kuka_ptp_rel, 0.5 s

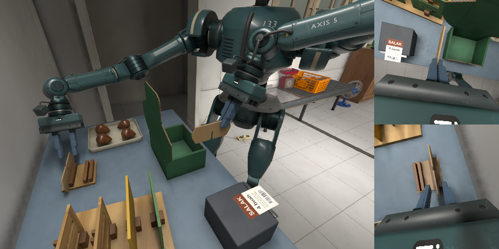R joints 59 37 -38 41 79 -75 -64, 641 -368 64, 32 43 -84, 80 -60 0, 28. L joints 115 33 -113 126 79 -58 64, 410 51 197, 36 -22 -91, -54 -84 -1, 2. Torso joints 374. Base. Camera 812 189 444, -72 -45 -52, -53 84 0

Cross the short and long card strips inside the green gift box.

R: PTP_REL {A1 0.25, A2 -1.79, A3 -0.16, A4 -2.86, A5 -0.37, A6 1.28, A7 -1.44}
R: GRIP(0.5)
L: GRIP(0.4)
